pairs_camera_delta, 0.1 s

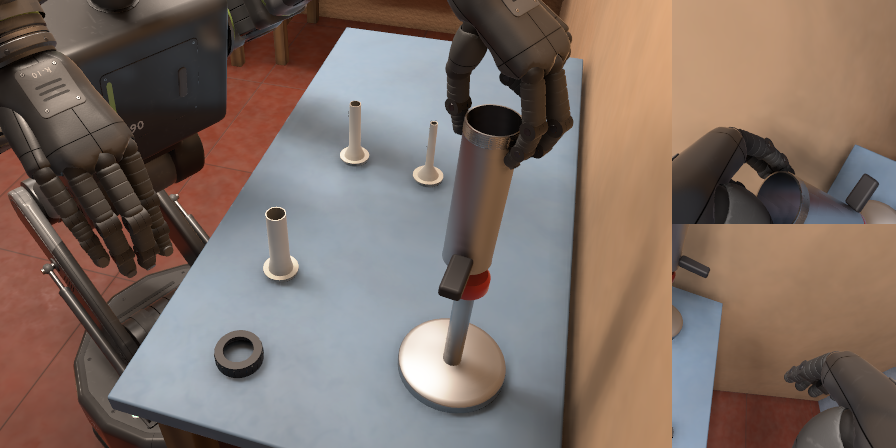R -185 -10 539, 1 73 69, 71 48 -52, 96, tips 15 -12 123, 21 106 124, 4 106 125, -13 107 122, -28 104 102. L 135 -77 550, 1 72 69, -71 -48 51, 43, tips 15 -17 124, 24 -75 125, 6 -75 125, -10 -42 56, -22 -41 51. Base. Camera 663, -1 -73 -68

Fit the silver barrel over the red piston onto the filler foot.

R: position x=+1 y=-1 z=+1 rotation rx=+0.0 ry=-0.1 rz=+0.0 | L: position x=+3 y=+7 z=+2 rotation rx=-0.1 ry=+0.5 rz=+0.0 grip=-15 thumb thumb_x=+1 thumb_y=-18 thumb_z=-3 index index_x=-1 index_y=+9 index_z=-2 middle middle_x=+0 middle_y=+8 middle_z=-3 ring ring_x=+0 ring_y=+0 ring_z=+0 little little_x=+0 little_y=+0 little_z=+0 | base forward=+0 left=+0 turn_left=+0.0
